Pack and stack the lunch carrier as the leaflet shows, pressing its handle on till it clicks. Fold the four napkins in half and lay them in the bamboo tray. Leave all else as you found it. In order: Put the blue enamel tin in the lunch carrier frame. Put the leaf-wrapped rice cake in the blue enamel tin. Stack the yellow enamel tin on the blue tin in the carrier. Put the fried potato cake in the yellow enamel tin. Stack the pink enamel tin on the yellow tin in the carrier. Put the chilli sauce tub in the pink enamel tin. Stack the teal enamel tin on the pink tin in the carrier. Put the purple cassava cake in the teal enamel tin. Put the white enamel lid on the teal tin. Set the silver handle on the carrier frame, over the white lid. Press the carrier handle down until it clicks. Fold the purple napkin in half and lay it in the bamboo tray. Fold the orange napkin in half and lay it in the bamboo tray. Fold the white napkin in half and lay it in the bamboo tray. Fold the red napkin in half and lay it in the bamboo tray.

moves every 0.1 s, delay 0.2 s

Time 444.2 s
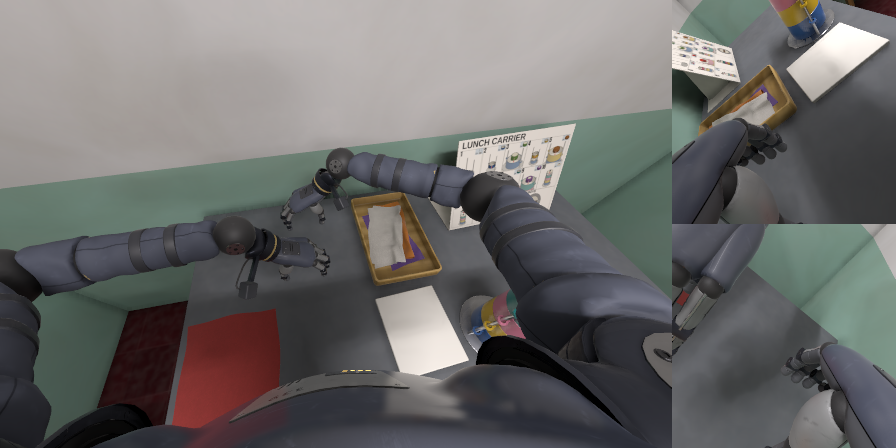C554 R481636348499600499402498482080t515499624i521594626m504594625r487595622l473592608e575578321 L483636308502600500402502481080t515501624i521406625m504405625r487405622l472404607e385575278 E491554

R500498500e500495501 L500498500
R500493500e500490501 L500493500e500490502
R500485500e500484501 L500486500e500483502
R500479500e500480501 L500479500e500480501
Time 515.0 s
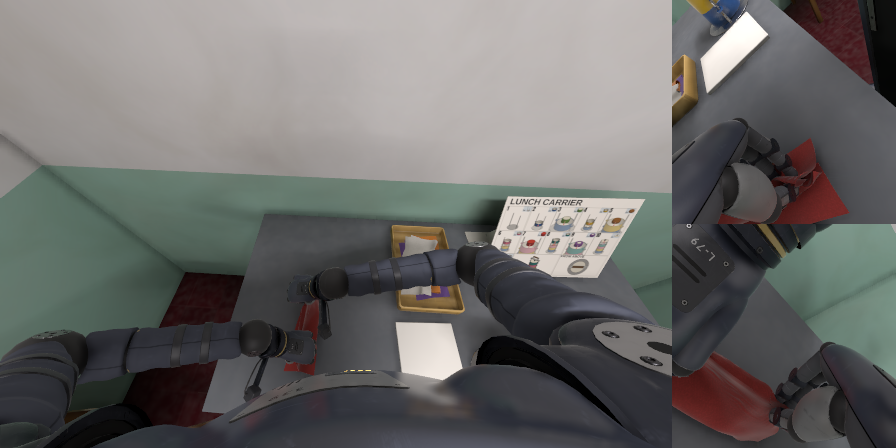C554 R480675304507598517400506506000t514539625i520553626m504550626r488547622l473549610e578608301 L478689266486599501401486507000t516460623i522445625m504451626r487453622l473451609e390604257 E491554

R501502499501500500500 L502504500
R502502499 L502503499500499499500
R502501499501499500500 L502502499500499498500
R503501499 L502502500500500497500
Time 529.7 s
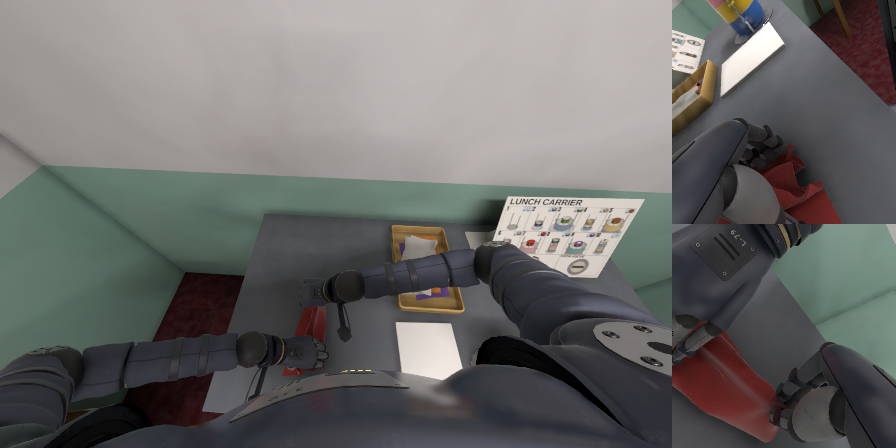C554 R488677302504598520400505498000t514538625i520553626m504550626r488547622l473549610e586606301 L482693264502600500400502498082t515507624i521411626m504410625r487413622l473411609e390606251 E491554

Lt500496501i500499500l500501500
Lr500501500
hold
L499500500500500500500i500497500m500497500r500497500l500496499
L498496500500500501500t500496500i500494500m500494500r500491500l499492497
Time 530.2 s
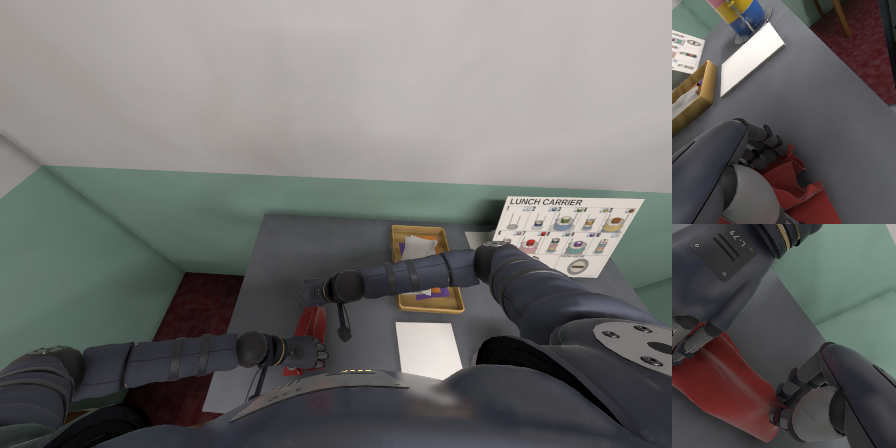C554 R488677302504598520400505498000t514538625i520553626m504550626r488547622l473549610e586606301 L482693264502600500400502498082t515508624i521411626m504411625r487414622l473413610e390606251 E491554

L499492500i500493500m500493500r500489500l500490496
L501488500t500498499i500499499m500499500r500495500l500496498
L501485500t500496500i500502500l500499500
L502485500500500499500i500502500r500506500l500505502
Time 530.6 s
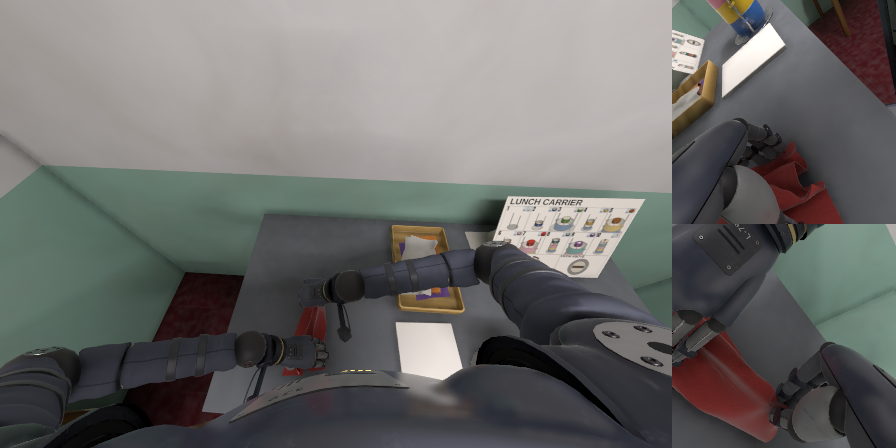C554 R488676302504598520400505498000t514538625i520553626m504550626r488547622l473549610e586606300 L482690264501600500400501498084t515504625i521404626m504405625r487405622l472404606e389605251 E491554

L503491500t500490501i500505501m500505500r500507500l500506503
L503496500t500495500i500504500m500505500r500504500l500506502
L503498500m500505500r500504500
L503499500t500495499i500506499m500505500r500504500l500506500
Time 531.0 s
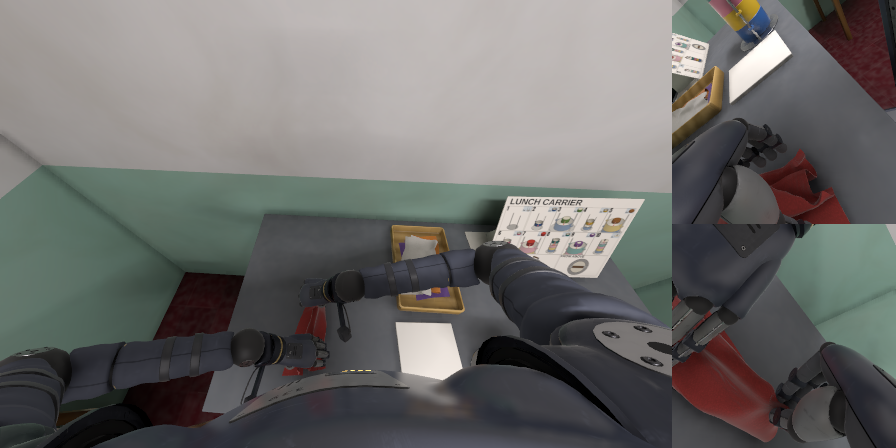C554 R488676302504598520400505498000t514538625i520553626m504550626r488547622l473549610e586606300 L483686264502600500400502498073t515497625i521409626m504409625r487411622l472409609e387603250 E491554

L503500500t500497500i500504500m500505500r500504500
L503500500t500492500i500508500m500505500r500504500l500505500
L503500500t500495500m500505500r500505500l500504500
L503500500t500492500i500509500m500505500r500505500l500506500
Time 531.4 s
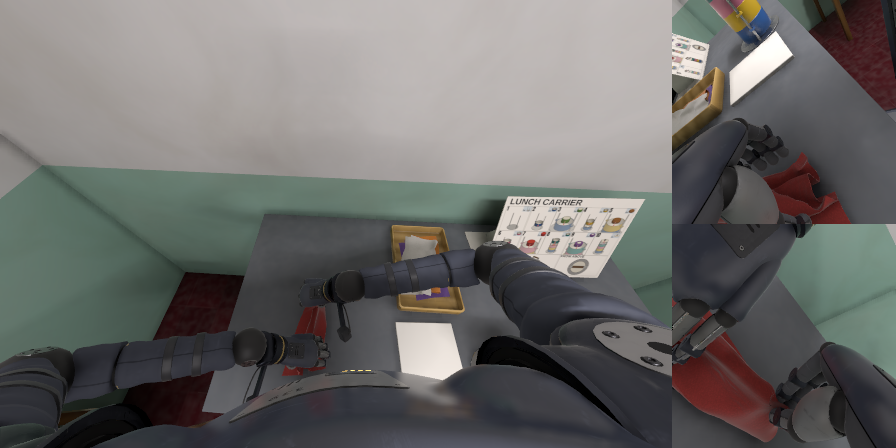C554 R488677302504598520400505498000t514538625i520553626m504550626r488547622l473549610e586606300 L484685264502600500400502498062t515492624i521415625m504415625r487415622l472416609e388604251 E491554

L502500500t500496500i500505500m500505500r500505500l500505500
L502500500t500492500i500505500m500509500r500505500l500505500
L503501500500500499500t500496500i500505500m500505500r500505500l500506500
Lt500492500i500505500m500508500r500510500l500505500
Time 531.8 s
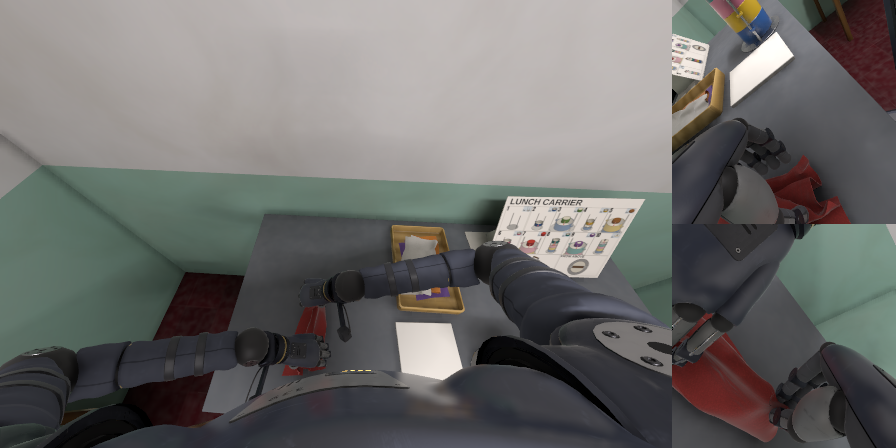C554 R488677302504598520400505498000t514538625i520553626m504550626r488547622l473549610e586606300 L485685264502600500400502498045t515483625i521424626m504423625r487422622l472423609e389605251 E491554

L502502500t500496500i500505500r500506500l500505500
L503503500t500496500i500505500m500505500r500506500l500504500
L502506500t500496500i500505500m500504500r500504500
L501509500t500498500i500502500m500501500
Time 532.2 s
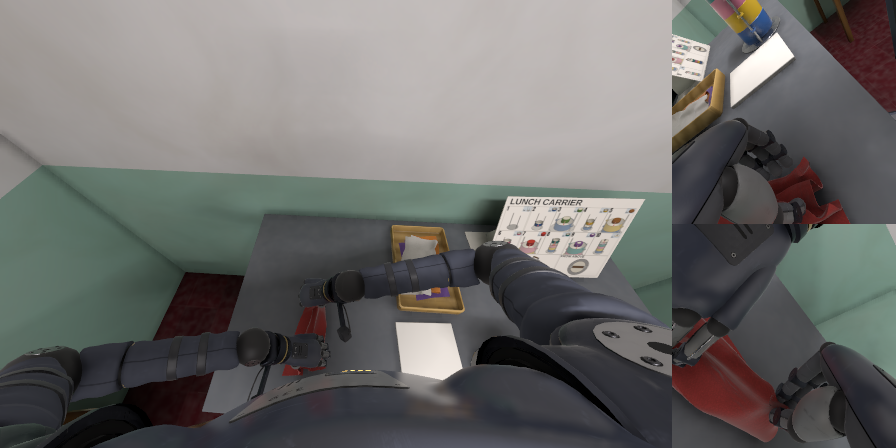C554 R488677302504598520400505498000t514538625i520553626m504550626r488547622l473549610e586606300 L486686264503600500400503498032t515477625i521429626m504431625r487430622l472429609e389605251 E491554

L500510500t500492498i500504499m500502499r500506500l500505500
L500509500t500499500i500501500m501500500r500501500l500501500
L500508500t500494499i500504499m500502500r500504500l500505500
L500507500t501490498i500506499m500503500
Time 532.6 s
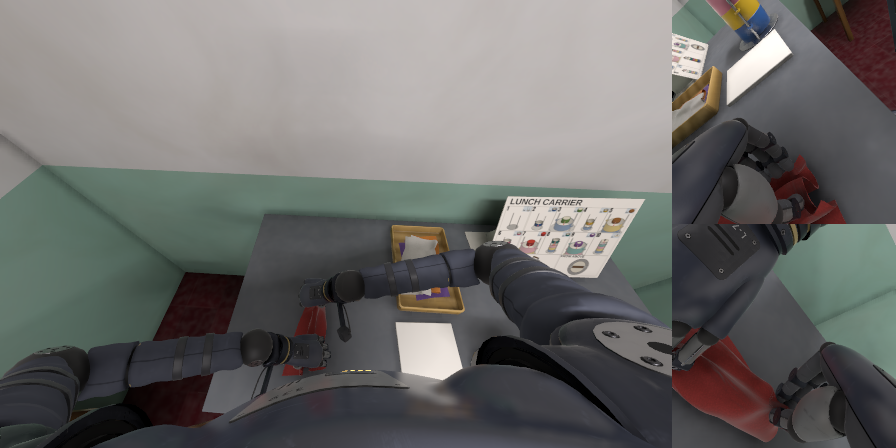C554 R488677302504598520400505498000t514538625i520553626m504550626r488547622l473549610e586606300 L486690264503600500400503498023t516472624i521434625m504433625r487435622l472433609e391607251 E491554

L500506500t500501500i500499500m499500500r500497500l501498500
L500505500500500501500t499505501m500499500
L500503500i500495501
L500503500500500501500t499505501l500498500
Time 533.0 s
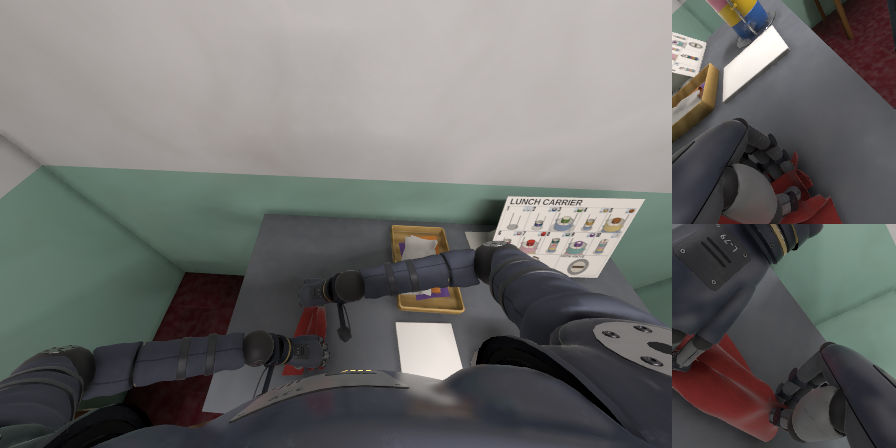C554 R488677302504598520400505498000t514538625i520553626m504550626r488547622l473549610e586606300 L486692264503600500400503498017t516468623i521437625m504435625r487435622l472434609e392608252 E491554

L499503500500500501500t499505501
L499503500t499509501i500496500m500497500r500498500l500497500
L500503500t499510502i501495501m500496501
L501503500t499513502i501492501m500493501r500495499l500495500
